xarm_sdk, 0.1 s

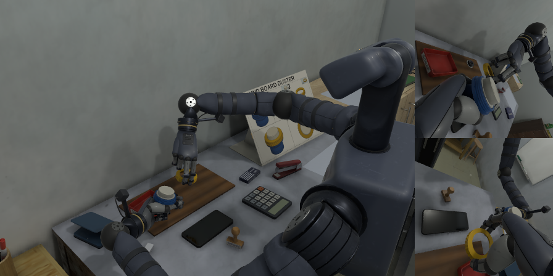R 565 -100 925, 13 11 -98, -59 81 1, 61, tips 15 9 125, 25 85 125, 6 84 125, -10 43 56, -22 41 51. L 506 25 922, -67 -74 -5, -73 64 24, 0, tips 16 -46 121, 24 -56 122, 5 -43 118, -10 -44 56, -22 -42 51. Camera -24 788 1678, 43 -75 -50, -86 -51 1
right.set_servo_cartesian([565.2, -100.4, 925.4, 179.4, 10.0, -143.9])
right.set_gripper_position(537)
right.move_thumb(15.2, 8.8, 124.5)
right.move_index(24.6, 84.5, 125.4)
right.move_middle(5.8, 84.2, 125.1)
right.move_ring(-10.0, 43.1, 56.0)
right.move_little(-21.8, 41.4, 51.3)
left.set_servo_cartesian([505.9, 24.7, 922.2, 101.4, -75.7, -53.0])
left.set_gripper_position(0)
left.move_thumb(15.9, -45.6, 120.6)
left.move_index(23.9, -55.9, 122.2)
left.move_middle(5.0, -42.6, 118.1)
left.move_ring(-10.0, -43.6, 55.5)
left.move_little(-21.8, -41.6, 50.6)

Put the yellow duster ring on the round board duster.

right.set_servo_cartesian([558.1, -83.7, 950.5, 186.1, 13.3, -118.1])
right.set_gripper_position(405)
right.move_thumb(17.2, 42.8, 117.5)
right.move_index(21.6, 66.5, 123.4)
right.move_middle(5.8, 69.2, 122.1)
right.move_ring(-10.1, 43.4, 55.7)
right.move_little(-21.4, 41.4, 51.5)
left.set_servo_cartesian([505.3, 30.7, 923.9, 118.2, -67.3, -84.0])
left.move_thumb(15.9, -66.6, 110.6)
left.move_index(21.9, -47.0, 119.2)
left.move_middle(4.0, -32.6, 110.1)
left.move_ring(-10.2, -43.0, 55.2)
left.move_little(-21.3, -41.5, 50.6)
